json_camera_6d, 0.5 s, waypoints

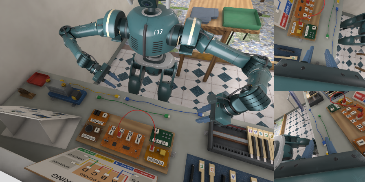R -120 -45 829, 78 56 26, -44 80 -40, 38. L 265 104 604, -42 39 82, 34 -77 54, 38. Base. Camera 770, -5 -61 -79
{"right": {"position": [-0.120, -0.045, 0.829], "rotation": [0.433, -0.196, -0.880, -0.445, 0.802, -0.398], "gripper": 0.038}, "left": {"position": [0.265, 0.104, 0.604], "rotation": [-0.844, -0.503, -0.188, 0.339, -0.771, 0.540], "gripper": 0.038}, "base": [0.000, 0.000, 0.000]}

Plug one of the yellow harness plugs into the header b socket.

{"right": {"position": [-0.178, -0.020, 0.907], "rotation": [0.490, -0.356, -0.796, -0.352, 0.754, -0.554], "gripper": 0.038}, "left": {"position": [0.265, 0.104, 0.604], "rotation": [-0.844, -0.502, -0.187, 0.339, -0.770, 0.540], "gripper": 0.038}, "base": [0.000, 0.000, 0.000]}
